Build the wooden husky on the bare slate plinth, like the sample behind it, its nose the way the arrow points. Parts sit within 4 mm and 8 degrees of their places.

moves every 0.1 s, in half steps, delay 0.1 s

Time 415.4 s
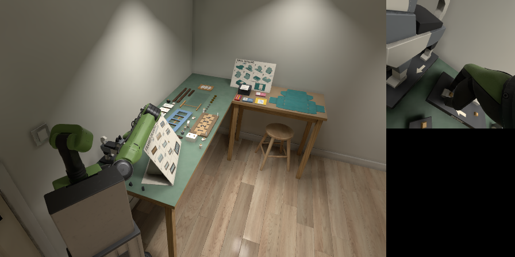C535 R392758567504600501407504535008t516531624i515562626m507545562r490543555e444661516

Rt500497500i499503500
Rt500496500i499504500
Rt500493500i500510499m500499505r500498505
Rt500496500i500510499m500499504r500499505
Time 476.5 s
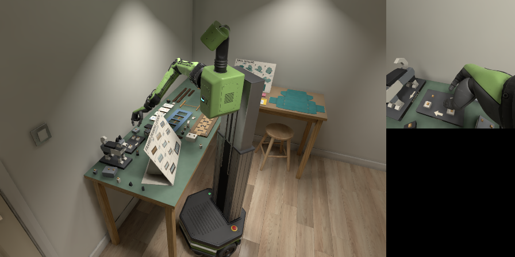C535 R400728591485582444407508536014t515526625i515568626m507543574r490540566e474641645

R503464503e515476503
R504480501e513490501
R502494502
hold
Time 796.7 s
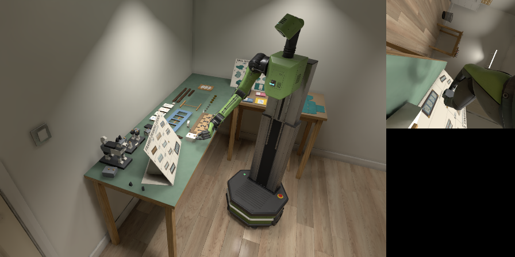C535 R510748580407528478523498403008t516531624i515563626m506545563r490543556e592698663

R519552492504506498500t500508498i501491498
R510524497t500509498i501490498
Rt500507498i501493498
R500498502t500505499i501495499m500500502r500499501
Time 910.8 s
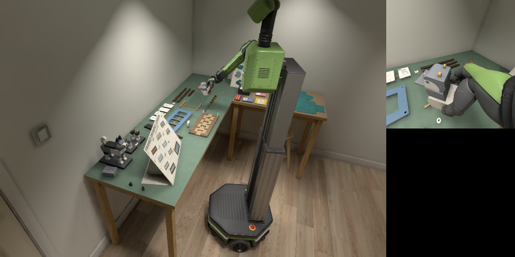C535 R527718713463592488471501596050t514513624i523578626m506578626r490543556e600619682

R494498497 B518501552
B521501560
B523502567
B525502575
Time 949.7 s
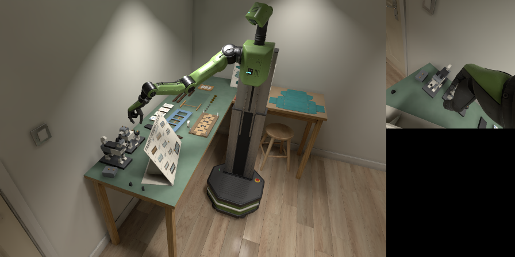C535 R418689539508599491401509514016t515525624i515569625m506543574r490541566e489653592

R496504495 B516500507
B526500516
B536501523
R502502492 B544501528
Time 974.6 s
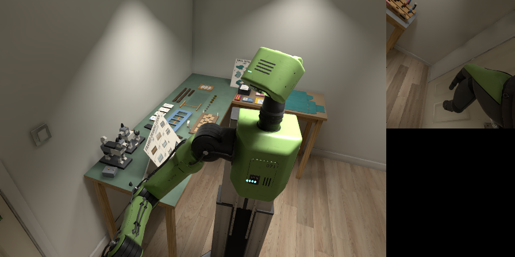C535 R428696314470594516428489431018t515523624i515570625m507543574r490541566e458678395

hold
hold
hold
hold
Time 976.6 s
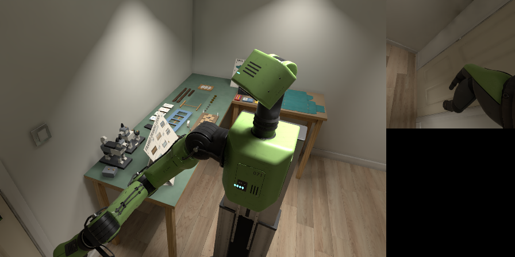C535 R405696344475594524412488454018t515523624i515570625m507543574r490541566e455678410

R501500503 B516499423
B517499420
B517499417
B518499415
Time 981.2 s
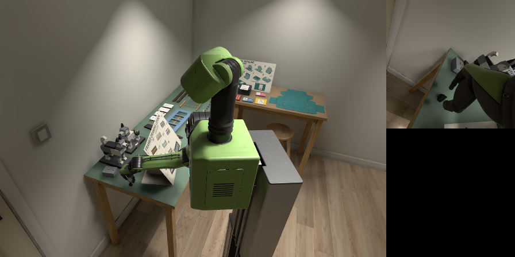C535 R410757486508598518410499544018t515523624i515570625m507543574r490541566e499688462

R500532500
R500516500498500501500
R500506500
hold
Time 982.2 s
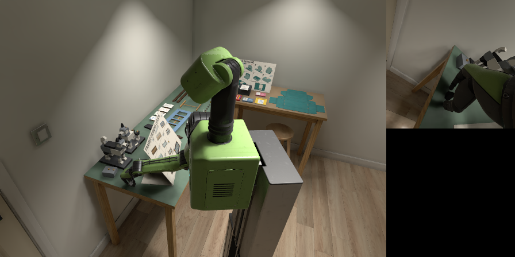C535 R410764485507598516410500544016t514525624i515569625m507543574r490541566e496689459

Rt501505500
Rt501505500i500495500
Rt501506500i501495500
Rt501506500i501495500
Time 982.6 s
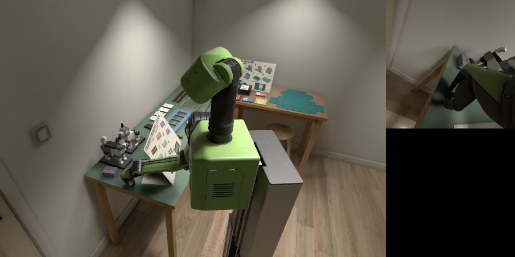C535 R410764485507598516410500544012t514527625i515565625m507543574r490541566e496689459

Rt501507500i500495500
Rt501508499i500495500
Rt501508499i500494500
Rt501505499i500498500
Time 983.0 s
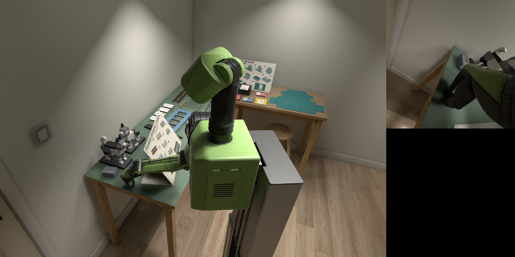C535 R410763485508598516410500544007t513530625i516560626m507543574r490541566e496689459

Rt502508498i501494498m500500499
Rt502513496i501491496m500500497r500500497
hold
R502502503i502490497m500500497r500500497
R502500503t502512497m500500497r500500497
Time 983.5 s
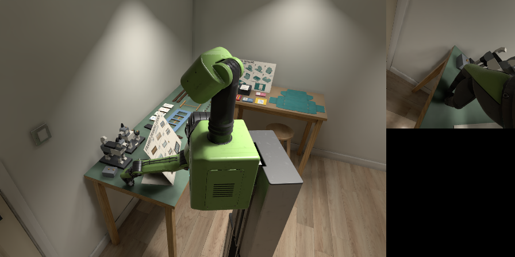C535 R410763485507598516410500544004t514532625i516559625m507543572r490541563e496689459

R502496503
R501492502m500500497r500500497
R500484500500502500500
R500478500t501508498i500492497m500500497r500501497
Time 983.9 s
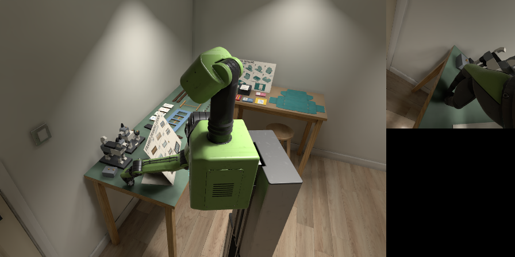C535 R410763486507598516410500544004t514532625i516559626m507544569r490541560e497689460

R500460500503502500500t501506499i500494498r500501499
R500448500503504500500m500501499r500501500
R500462500i501493498m500500501r500500502
R502486499
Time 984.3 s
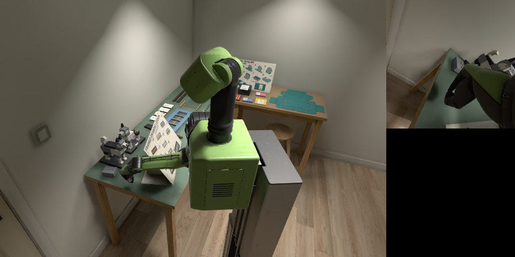C535 R410755486507598518411498546005t514532625i516559626m507544566r490542558e499687462

R502500499500500500500
hold
R500500500
R499490498e499490498
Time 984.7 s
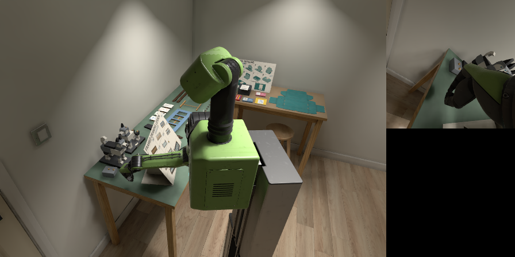C535 R410753486507598518411498546005t514532625i516559626m507544567r490541560e500687463

R499478498e499478498
R499472498e499472498
R500480500e500478500
hold
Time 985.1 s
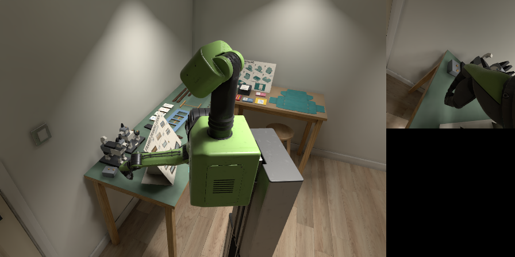C535 R410749486507598518411498546005t514532625i516559626m507544567r490541560e500684463

hold
hold
hold
hold
R497476512503506500500
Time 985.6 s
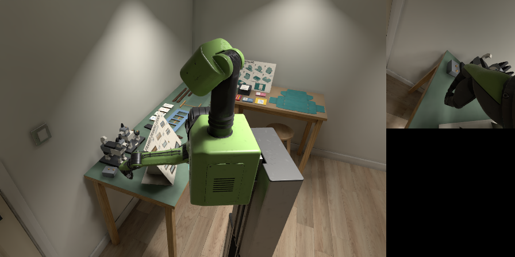C535 R410749486507598518411498546005t514532625i516559626m507544567r490541560e500682463

R494450529504512499500
R491424541509518499500
R490410547509522499500
R493402548510526500500
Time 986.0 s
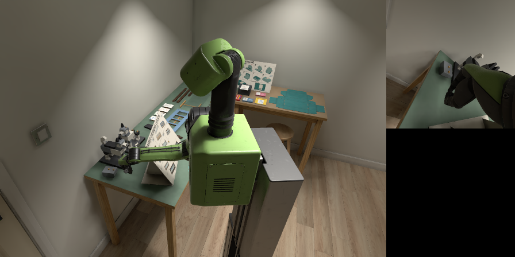C535 R409739491509597520415497553005t514532625i516559626m507544567r490541560e499680467

R499400546511526502500
R505398541511526502500
R510396537512526503500
R512394533512528503500t501509498i502491498
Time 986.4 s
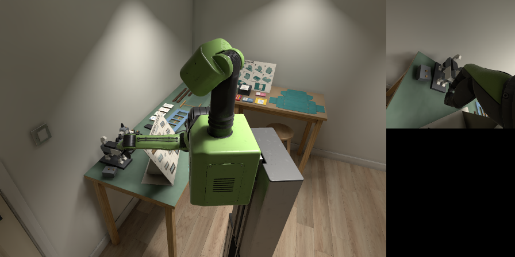C535 R409716502513596526428490569005t514532625i516559626m507544567r490541560e495671477

R517396530511528505500t501510497i502490497m500501499r500500499
R522394526512528506500i502489497m500501498r500501498
R528394522513528508500t501511497i501489496
R533396518513530508500m500500497r500501498
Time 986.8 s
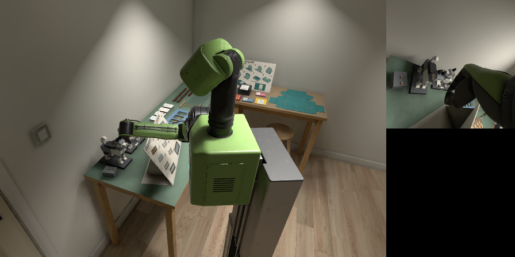C535 R412693508514594532444481581005t514532625i516559626m507545566r490542559e492662485

R535400514513528508500r500501498
R529422509509522506500m500500498
R521450505507516502500
R511476502
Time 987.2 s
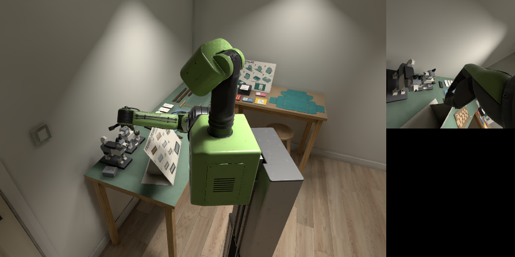C535 R418675510515592536461472588005t514532625i516558626m507545563r490543556e491655489

R506492501t501509498i501492498
Rt501507498i501494498m500500502r500499501
Rm499500503r500499503
Rm499499504 B500500501
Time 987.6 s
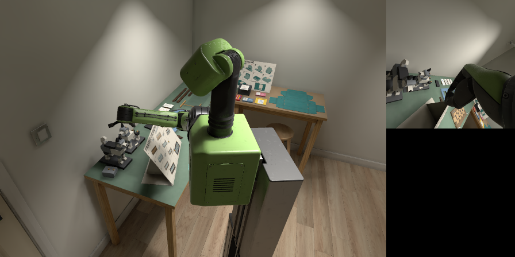C535 R420673511516592537463471588005t514532625i516559626m507545563r490543556e491655490

B502500509
B506500524
R496500498 B510500542
R492500496500500500500i501493498m500500501r500499501 B513501557
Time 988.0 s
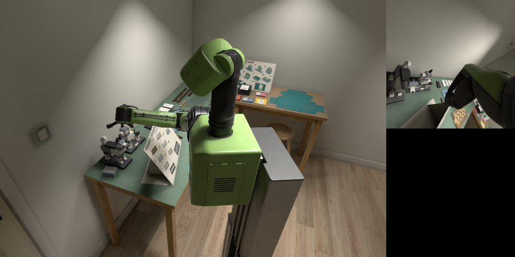C535 R416673508515592537461471587005t514532625i516559626m506544567r490542559e487655489

B515501566
B517501569
B516501567
B515501562
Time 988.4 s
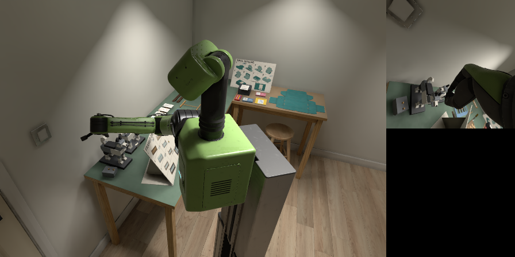C535 R387673483508592539446471579004t514532625i516559626m506543568r490541560e462655478

B512501550
B508500535
B504500517
R505500505 B503500501
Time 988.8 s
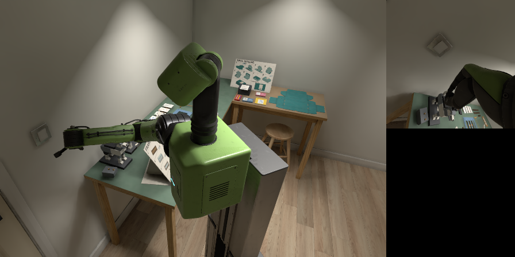C535 R368673459502592540434471569004t514532625i516559626m506544568r490541560e442655465

B508500488
R501500502 B515500478
B523500470
R493502496500500500500 B530499461
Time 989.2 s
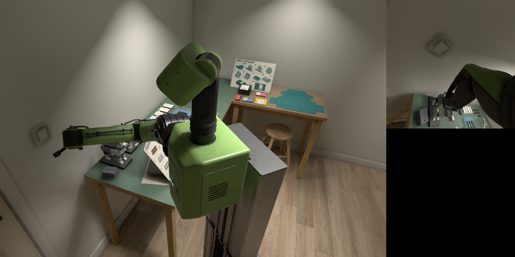C535 R368673463503592540437471572004t514532625i516559626m506544568r490541560e441655466

B536499452
R501500502 B542498445
B547498439
R499500503500502500500 B552497432
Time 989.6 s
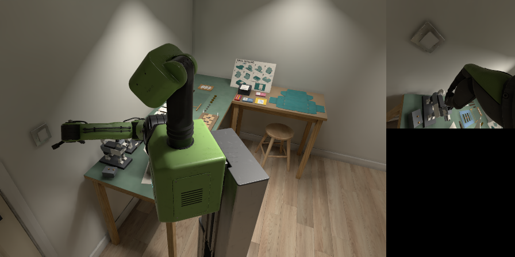C535 R366673475507591540446470579004t514532625i516559626m506544568r490541560e440655470

B556496426
B559496422
B562495420
R501502502 B563495418
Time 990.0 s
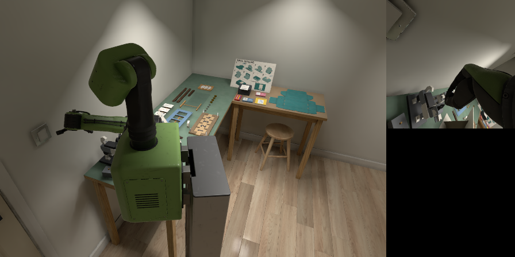C535 R369673498516592537465470589004t514532625i516559626m506544568r490541560e440654476

B563495418
B563495419
B562495420
B560495423
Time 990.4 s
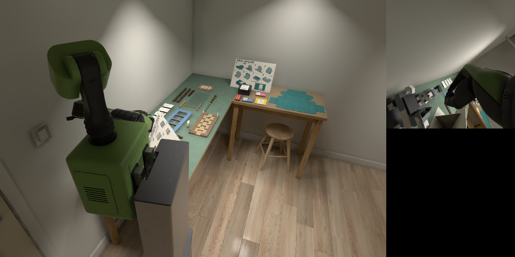C535 R378673522525592532488470595004t514532625i516559626m506544568r490541560e441655484

B557496427
B554496431
B550497436
B544497443
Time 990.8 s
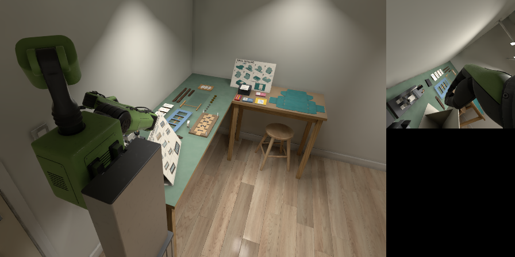C535 R390673542531592526509470595004t514532625i516559626m506544568r490541560e444655491

B538498451
B532498459
B526498468
R501498498 B519499476
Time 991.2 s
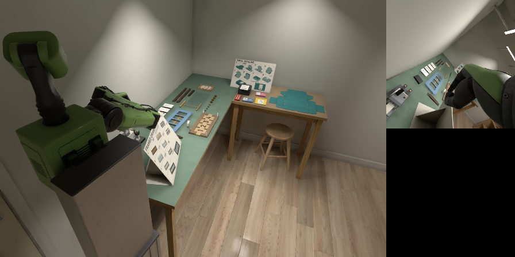C535 R403673555535592520525471592004t514532625i516559626m506544568r490541560e447655495

R499498498500498500500 B511499487
hold
hold
hold
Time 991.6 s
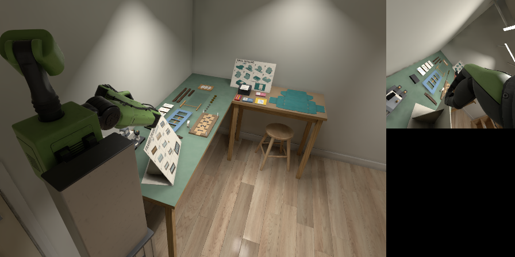C535 R404673557535592519526471592004t514532625i516559626m506544568r490541560e447655496

hold
R498500501
hold
hold
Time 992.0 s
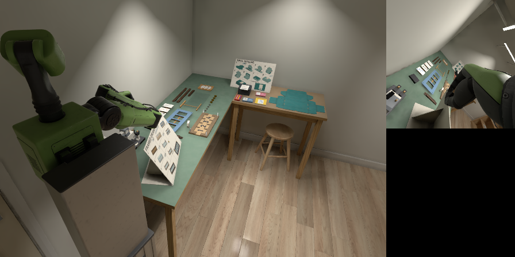C535 R405673557535592519527471592004t514532625i516559626m506544568r490541560e447655496

hold
R495516511497502503500 B500500500
R489538524492504508500
R481558534487506511500
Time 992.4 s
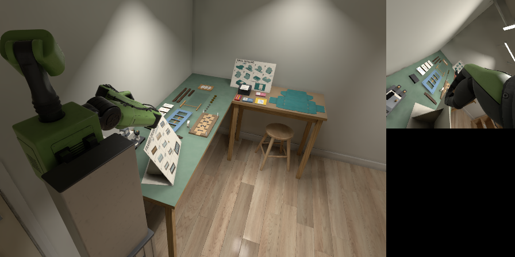C535 R404675558534593517528473592004t514532625i516559626m506544568r490541560e445657496

R474570536484506514500
R468576533484506514500
R464576526484504514500
R460576518484504514500t502508498i501491497m500500499
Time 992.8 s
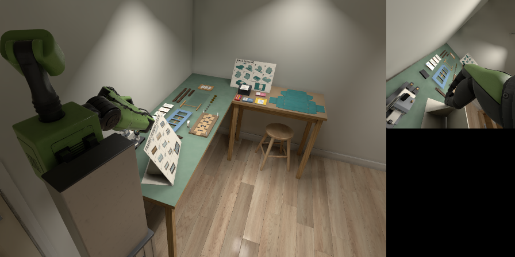C535 R398690565525597504535487593004t514532625i516559626m506544568r490541560e433663494

R460574512484502512500t502509498i501490497m500501498r500501499
R465556507487500509500t502510498i502489497r500501498
R474536504492500506500t502511497m500501498
R488518499t502510498i502491497m500500498r500501498
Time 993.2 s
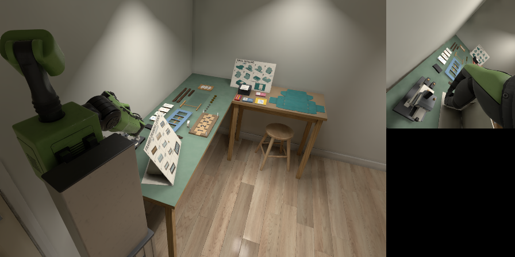C535 R391703567518598494536499593005t514531625i516559626m506544566r490542559e425666493

Rt501507498i500494498m500500499r500500499
Ri500494498m500500501r500500501
Rr500499502
R499500502500500500500m500499502
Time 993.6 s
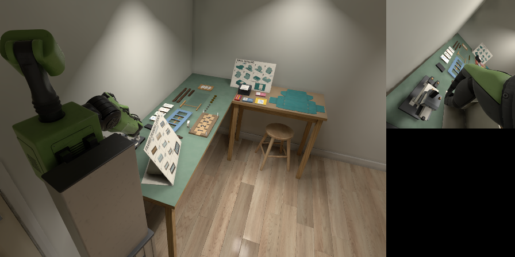C535 R389706567517598492536501593005t514531625i516559626m506545565r490542558e423666493

R499502502500502500500
R499508502499504502500
R499524502499502502500
R500536500499498502500
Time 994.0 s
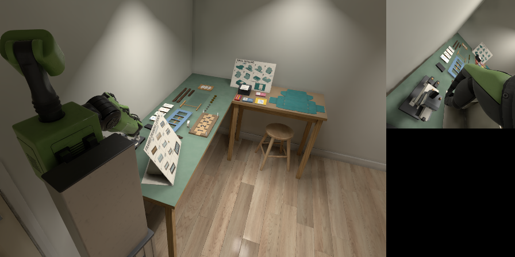C535 R389706567516598492537502593005t514531625i516559626m506544567r490542559e423666493

R501528498499498502500
R500512500
hold
hold
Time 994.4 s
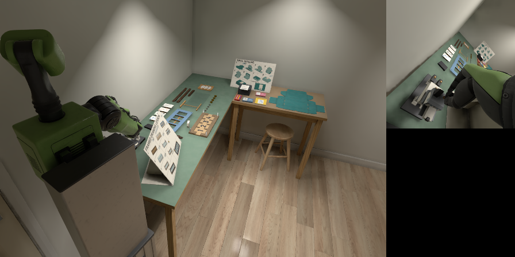C535 R390712567515599491537502593005t514531625i516559626m506543567r490542559e423667492

hold
hold
R500498500
hold
R500498500
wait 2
R501504498
R501508498
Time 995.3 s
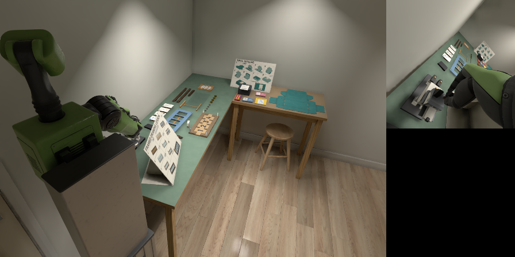C535 R389712567515599492537502593005t514531625i516559626m506543567r490542559e423667492

R501508498
R500506500
hold
R498504499
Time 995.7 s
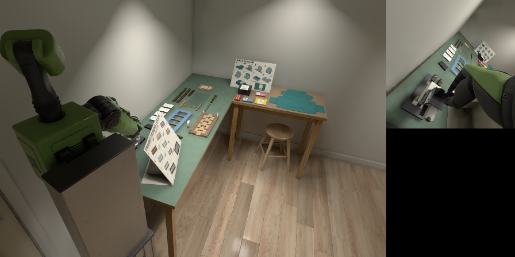C535 R390713567514599492537503593005t514531625i516559626m506543567r490542559e423668492

R498506499
R500506500
hold
R501502498502500501500
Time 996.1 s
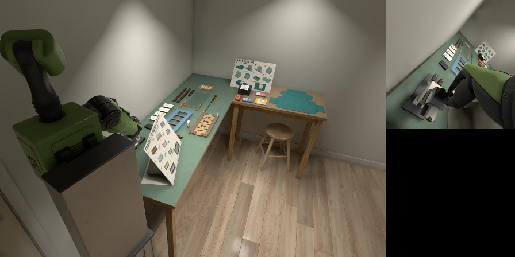C535 R389714567514599491537503593005t514531625i516559626m506543567r490542559e422668491

hold
hold
R500502500500502500500
R500506500
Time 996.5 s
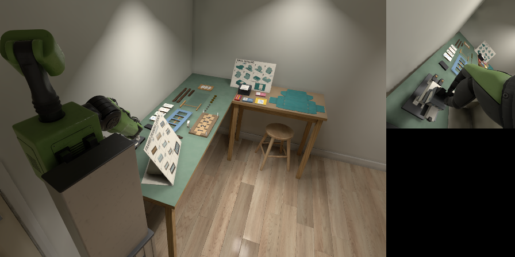C535 R390714567514599492537502593005t514531625i516559626m506543567r490542559e423668491

R500506500
R500504500500500500500
hold
hold
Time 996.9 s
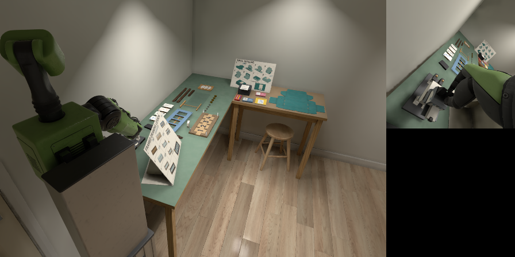C535 R390715567513599492537503593005t514531625i516559626m506543567r490542559e423668491

hold
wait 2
R498502499
hold
hold
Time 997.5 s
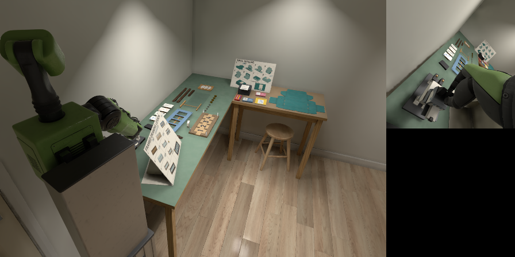C535 R389715567513599492537503593005t514531625i516559626m506543567r490542559e422668491

hold
R500502500t500504499i501497499
Rt500501500i500499500
Rt500498500i500502500
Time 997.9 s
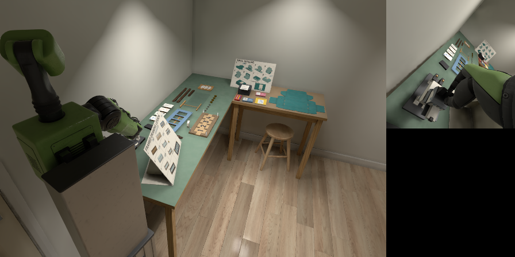C535 R389716567513599492537503593005t514531625i516559626m506544567r490542559e422668491

Rt500497500i499503500
Rt500496500i499504500
Rt500493500i499508500m500500502r500499502
Rt501493499r500499504
